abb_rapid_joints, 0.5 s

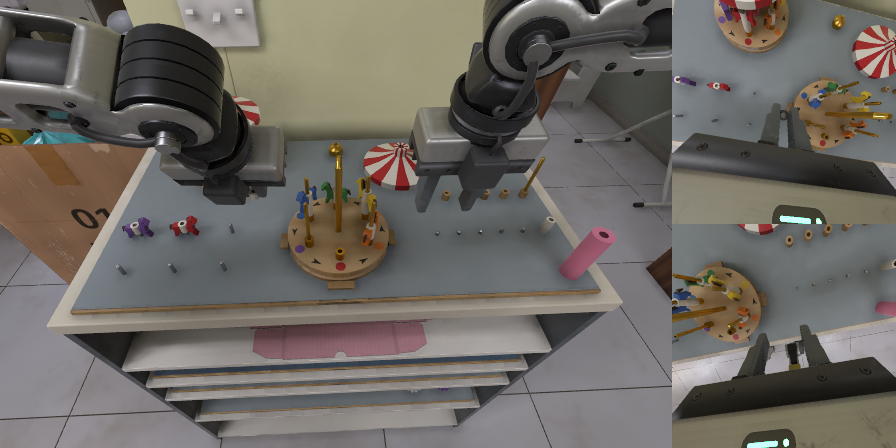R joints 113 43 -107 119 -86 78 74, 405 -142 152, 18 0 -98, 2 -100 0, 44. L joints 105 36 -103 124 -113 78 89, 441 97 147, 50 -2 -86, -4 -100 0, 12. Torso joints 440. Base. Head -2 48. Camera 119 -2 431, 67 -2 -74, -3 -100 0
T_ROB_R: MoveAbsJ [112.9,42.6,-107.1,119.1,-85.8,78.0,73.6], vmax, fine, tool0;
T_ROB_R: g_MoveTo 44.4;
T_ROB_L: MoveAbsJ [104.9,36.3,-102.9,123.8,-112.8,78.1,89.1], vmax, fine, tool0;
T_ROB_L: g_MoveTo 12.0;
Set_torso [439.6];
Set_base [0.0,0.0,0.0];
Set_head [-1.6,48.0];

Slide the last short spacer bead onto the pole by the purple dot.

T_ROB_R: MoveAbsJ [116.2,67.5,-111.6,123.0,-88.4,80.9,53.1], vmax, fine, tool0;
T_ROB_L: MoveAbsJ [104.0,15.9,-99.4,115.6,-107.6,91.9,115.4], vmax, fine, tool0;
T_ROB_L: g_MoveTo 0.3;
Set_base [-0.1,0.0,0.0];
Set_head [-1.7,48.0];
